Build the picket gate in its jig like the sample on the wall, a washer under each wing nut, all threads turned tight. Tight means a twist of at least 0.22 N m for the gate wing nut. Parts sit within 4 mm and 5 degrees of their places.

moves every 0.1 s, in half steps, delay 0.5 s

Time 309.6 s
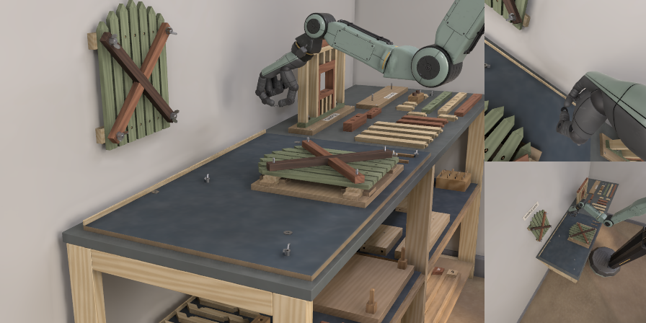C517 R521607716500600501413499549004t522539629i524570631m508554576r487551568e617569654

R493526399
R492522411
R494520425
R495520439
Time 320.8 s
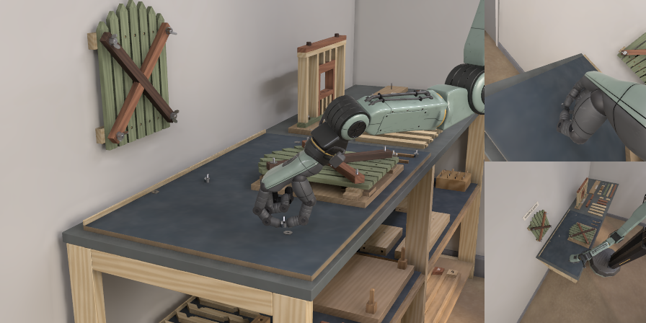C517 R518636572500600500401500515002t522540628i524570631m508553581r487549572e625575612

R499490552500456500500
R499490552502456500500
R497490554502454500500
R498490556500452500500
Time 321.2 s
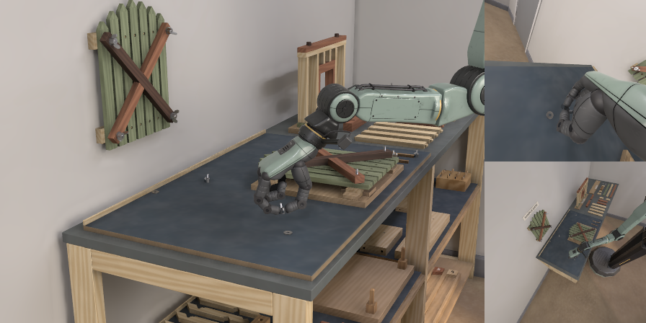C517 R517634585500600500402500482002t523541629i525570631m508553582r487549572e629577620

R497490563500448500500
R498490566500444498500
R499486568501442498500
R497486571502440500500
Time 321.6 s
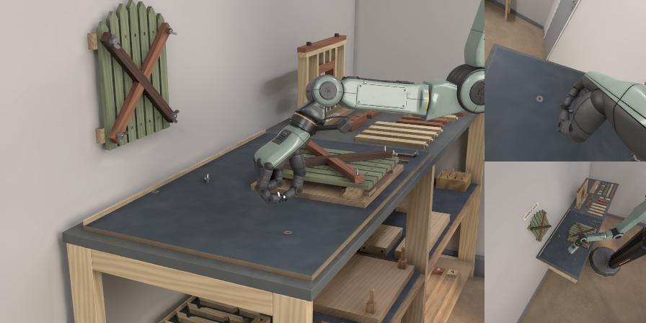C517 R517632597500600500413500450002t523541629i525570630m508553580r487550571e627577624

R498488573501440498500
R498486575501440498500
R497486577501440498500
R497486579501442498500
